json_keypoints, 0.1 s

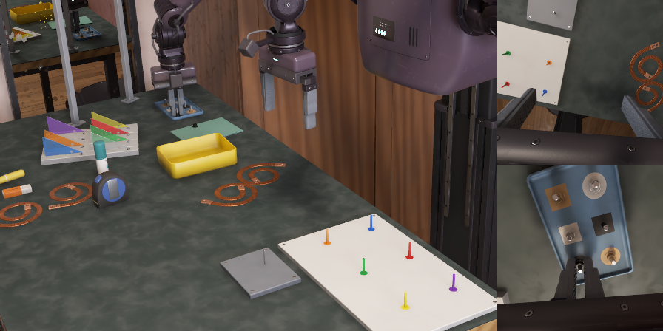R 237 -712 17, 1 0 -100, -94 34 -1, 9. L 374 -34 248, 0 0 -100, 0 -100 0, 110. Base. Camera 1212 1092 811, -50 -75 -43, -82 57 -6
{"right": {"points": [236.3, -712.0, 137.5, 250.5, -717.0, 17.6, 223.4, -707.2, 17.4]}, "left": {"points": [374.1, -34.7, 368.0, 373.8, -99.4, 247.8, 373.8, 30.6, 248.2]}, "base": [0.0, 0.0, 0.000]}

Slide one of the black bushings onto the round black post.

{"right": {"points": [235.3, -712.1, 137.1, 256.6, -719.7, 17.2, 215.4, -704.8, 16.9]}, "left": {"points": [374.1, -34.7, 367.9, 373.9, -99.5, 247.8, 373.9, 30.5, 248.0]}}
